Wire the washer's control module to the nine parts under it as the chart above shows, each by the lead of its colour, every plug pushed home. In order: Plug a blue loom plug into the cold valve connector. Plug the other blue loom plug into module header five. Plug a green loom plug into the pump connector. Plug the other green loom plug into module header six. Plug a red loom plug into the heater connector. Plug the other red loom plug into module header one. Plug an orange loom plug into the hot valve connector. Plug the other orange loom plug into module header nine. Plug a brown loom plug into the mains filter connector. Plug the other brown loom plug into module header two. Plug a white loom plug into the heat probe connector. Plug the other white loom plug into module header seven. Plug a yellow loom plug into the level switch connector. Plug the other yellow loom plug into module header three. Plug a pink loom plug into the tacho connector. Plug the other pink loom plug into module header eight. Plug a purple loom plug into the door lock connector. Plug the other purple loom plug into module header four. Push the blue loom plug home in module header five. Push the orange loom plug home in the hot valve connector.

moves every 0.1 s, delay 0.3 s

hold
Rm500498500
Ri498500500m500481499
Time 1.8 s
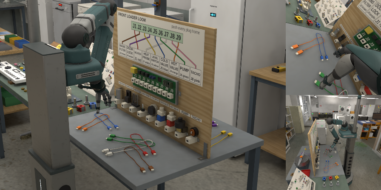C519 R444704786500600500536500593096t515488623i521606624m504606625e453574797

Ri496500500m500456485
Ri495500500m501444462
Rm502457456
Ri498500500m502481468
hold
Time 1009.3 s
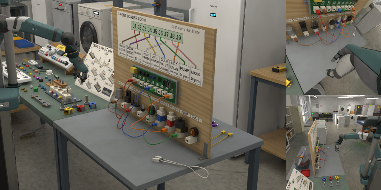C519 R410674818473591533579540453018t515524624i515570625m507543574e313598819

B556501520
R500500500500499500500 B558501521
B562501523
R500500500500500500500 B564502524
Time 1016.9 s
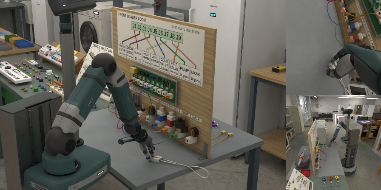C519 R507741714531595491529500596018t515524624i515570625m507543574e460611659

R502500499
hold
hold
hold
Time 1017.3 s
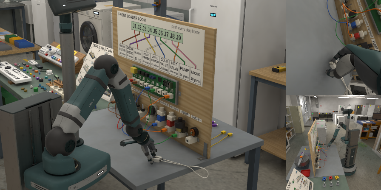C519 R509743713531595490530500595018t515524624i515570625m507543574e462613660

R502500501
R504500502500501500500
R506500503
R507500503
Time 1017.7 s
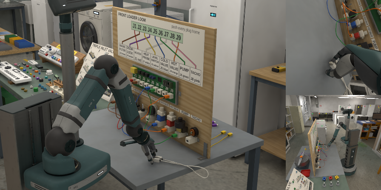C519 R509743713531594490530500595018t515524624i515570625m507543574e462613660

R507500502500501500500
R506500501
R505500500500501500500
R504500499
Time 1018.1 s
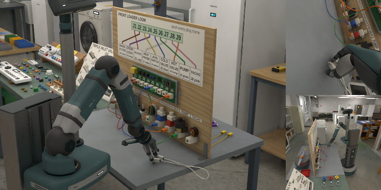C519 R511743714531595490531500595018t515524624i515570625m507543574e463614660

hold
R501499499
hold
hold
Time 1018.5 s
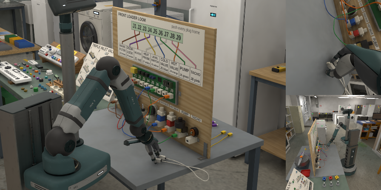C519 R514743714531595489532500595018t515524624i515570625m507543574e463614660

hold
R501500499
R503500498500501500500
R503500497
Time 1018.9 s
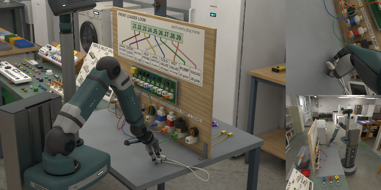C519 R514743714531595489532500595018t515524624i515570625m507543574e463614660

R502500498
R501500499
hold
hold
